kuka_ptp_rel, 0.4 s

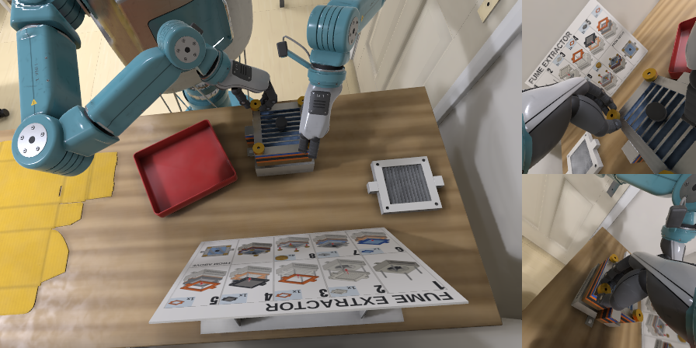R joints 89 29 -76 126 -118 75 -138, 414 6 135, 0 0 -100, 58 81 0, 17, tips 15 30 124, 24 62 126, 6 62 126. L joints 84 28 -65 99 63 -74 22, 562 45 135, 0 0 -100, -73 69 0, 18, tips 16 -30 124, 23 -62 125, 6 -62 125. Torso joints 225. Base. Camera 782 -166 705, -35 14 -92, 55 83 -9

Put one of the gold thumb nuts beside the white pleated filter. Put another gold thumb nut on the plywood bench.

R: PTP_REL {A1 3.25, A2 -2.06, A3 1.93, A4 -3.42, A5 6.22, A6 -0.15, A7 -5.47}
R: GRIP(2.6)
R: SET_thumb({thumb_x 0.0, thumb_y 0.2, thumb_z -1.0})
R: SET_middle({middle_x -0.5, middle_y -1.3, middle_z -0.8})
L: PTP_REL {A1 2.50, A2 1.03, A3 0.29, A4 0.88, A5 -0.01, A6 -2.46, A7 4.53}
L: GRIP(2.8)
